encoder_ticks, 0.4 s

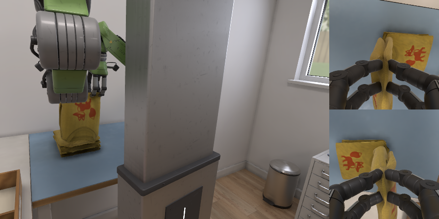R joints -34 -36 86 76 108 160 -33, 384 1 1087, 14 6 -99, -99 7 -14, 0, tips 18 -8 143, 18 8 142, -18 9 143, -18 -9 143. L joints -13 -47 88 85 110 162 -61, 391 116 1087, 13 -8 -99, 99 -5 14, 3, tips 18 10 144, 18 -9 143, -18 -9 143, -18 10 144. Torso joints 816. Base. Camera -467 356 1282, 72 -64 -27, -65 -76 7
1656,1641,3026,2910,3271,3867,1669,0,18,-8,143,18,8,142,-18,9,143,-18,-9,143,1904,1515,3050,3016,3304,3895,1348,3,18,10,144,18,-9,143,-18,-9,143,-18,10,144,816,0,0,2048

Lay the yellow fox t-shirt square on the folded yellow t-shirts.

1656,1623,2999,2941,3298,3845,1701,0,18,18,126,18,-27,118,-18,-27,117,-18,28,117,1891,1504,3026,3034,3342,3849,1388,0,18,-18,127,18,28,117,-18,28,117,-18,-29,116,813,0,0,2048
